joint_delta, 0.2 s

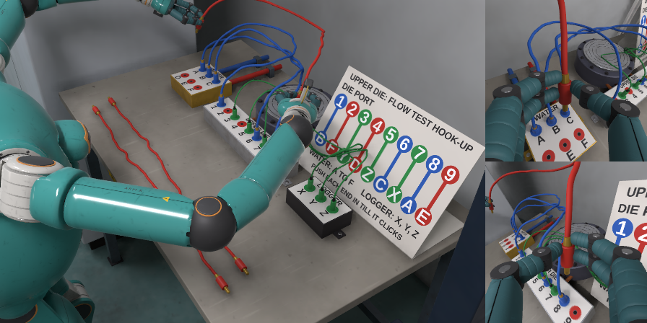R joints 76 66 -59 81 139 -26 48, 676 -164 1118, 61 75 -25, 73 -65 -21, 8, tips 0 -12 143, 12 13 145, -12 14 146. L joints 80 81 -68 76 138 -34 48, 673 345 1114, 72 -54 -44, -57 -82 7, 8, tips 0 12 144, 12 -12 146, -12 -14 146. Torso joints 477. Base. Camera -18 -1030 1830, 40 65 -64, 85 -53 0

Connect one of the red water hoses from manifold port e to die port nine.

R439500465614452742500492t500522488i500483492m500481491 L401532520617502696484492t500474485i500520491m500523490
